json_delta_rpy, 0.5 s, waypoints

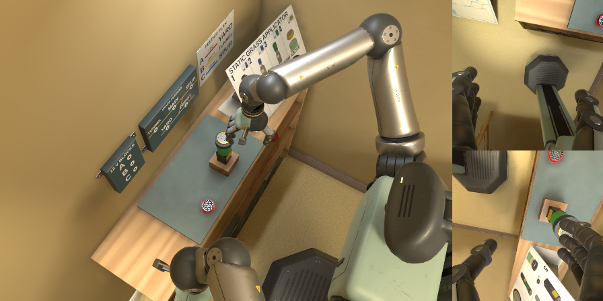R 489 -193 281, 0 -1 -100, 98 20 0, 85, tips 0 -52 145, 23 50 147, 0 51 147, -23 50 147. L 409 262 346, 0 0 -100, 0 -100 0, 126, tips 0 76 145, 23 -74 147, 0 -74 147, -23 -74 147. Base. Camera 300 349 1234, 21 -43 -88, -90 -44 0

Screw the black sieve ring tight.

{"done": true}
